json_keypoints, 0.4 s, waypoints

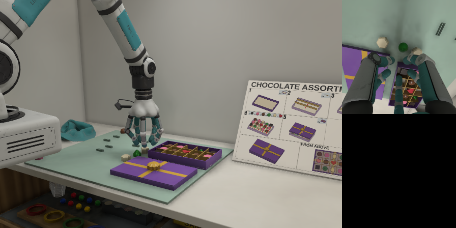R 573 57 72, 0 0 -100, 85 -53 0, 43, tips 0 -29 146, 28 -9 147, 17 24 147, -17 24 147, -28 -9 147. Base. Camera -185 -714 401, 74 64 -21, 65 -76 -1
{"arm": {"points": [572.9, 57.4, 191.9, 546.2, 74.0, 71.9, 599.8, 40.4, 72.0], "thumb": [0.0, -29.5, 146.2], "index": [27.6, -8.8, 146.7], "middle": [17.4, 24.2, 147.0], "ring": [-17.4, 23.9, 146.9], "little": [-27.8, -8.8, 146.6]}, "base": [0.0, 0.0, 0.000]}

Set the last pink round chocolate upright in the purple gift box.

{"arm": {"points": [480.1, 170.1, 192.2, 452.5, 177.7, 72.2, 507.8, 161.8, 72.2], "thumb": [0.0, -27.6, 146.5], "index": [25.6, -8.5, 146.7], "middle": [15.7, 22.0, 147.0], "ring": [-15.7, 22.1, 146.9], "little": [-25.8, -8.5, 146.6]}, "base": [-0.1, -0.2, 0.000]}
